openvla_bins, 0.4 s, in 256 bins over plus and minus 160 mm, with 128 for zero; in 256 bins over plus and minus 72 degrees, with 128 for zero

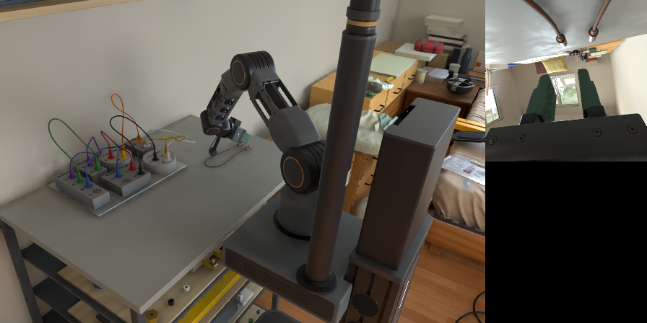R -1 -95 1554, 56 21 80, -71 -38 59, 31. Base. Camera 772, 4 -86 -50

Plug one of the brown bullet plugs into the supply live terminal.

129 131 132 128 128 128 84 128 128 128
